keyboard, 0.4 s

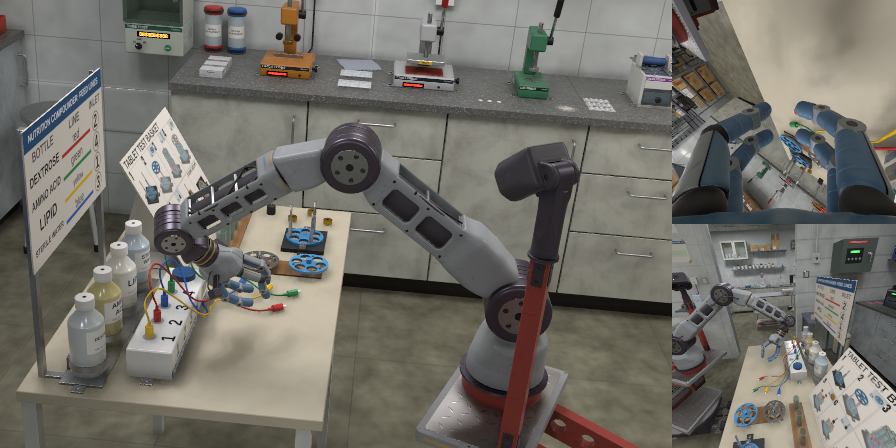R -107 931 1640, 63 69 36, -78 59 21, 26, tips 18 -21 146, 18 21 146, -18 21 147, -18 -21 147. Base. Camera 1025, 3 42 91, 100 -7 0

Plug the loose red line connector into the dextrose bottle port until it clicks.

> d18 w41 k1 e21 j20
